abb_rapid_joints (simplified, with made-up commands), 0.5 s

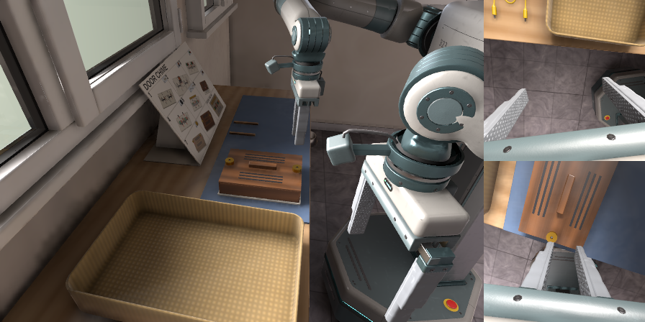R joints 104 12 -97 105 -78 83 95, 512 41 910, 0 0 -100, -5 -100 0, 37. L joints 106 74 -89 108 99 -104 35, 503 486 974, 0 0 -100, 0 -100 0, 128. Torso joints 593. Base. Camera 704 732 1351, -5 -80 -60, -100 6 0
T_ROB_R: MoveAbsJ [103.9,12.1,-96.9,105.3,-78.2,82.6,94.7], v10, fine, tool0;
T_ROB_R: g_MoveTo 36.6;
T_ROB_L: MoveAbsJ [105.8,74.0,-88.9,107.6,99.1,-104.1,34.8], v10, fine, tool0;
T_ROB_L: g_MoveTo 128.0;
Set_torso [592.5];
Set_base [0.0,0.0,0.0];

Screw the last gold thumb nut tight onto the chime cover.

T_ROB_R: MoveAbsJ [106.9,17.4,-95.0,108.0,-74.7,85.3,92.3], v150, fine, tool0;
T_ROB_L: MoveAbsJ [105.8,74.0,-88.9,107.5,99.1,-104.1,34.7], v10, fine, tool0;
Set_base [-0.1,0.0,0.0];
